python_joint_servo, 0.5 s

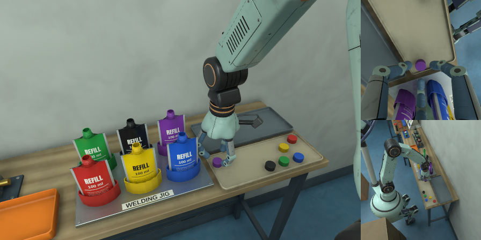R joints 13 7 126 5 36 -123, 337 -80 45, 0 0 -100, -28 96 1, 44, tips 0 -30 146, 26 15 146, -26 15 146. Torso joints 166. Camera 33 278 523, 63 -48 -61, -63 -77 -4
arm.servo_j([0.225, 0.127, 2.203, 0.080, 0.629, -2.143])
arm.gripper.move(0.044)
arm.move_thumb(0.000, -0.030, 0.146)
arm.move_index(0.026, 0.015, 0.146)
arm.move_middle(-0.026, 0.015, 0.146)
torso.move(0.166)

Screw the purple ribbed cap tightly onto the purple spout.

arm.servo_j([0.223, 0.156, 2.211, 0.080, 0.591, -2.140])
arm.gripper.move(0.035)
arm.move_thumb(0.000, -0.025, 0.146)
arm.move_index(0.022, 0.013, 0.146)
arm.move_middle(-0.022, 0.013, 0.146)
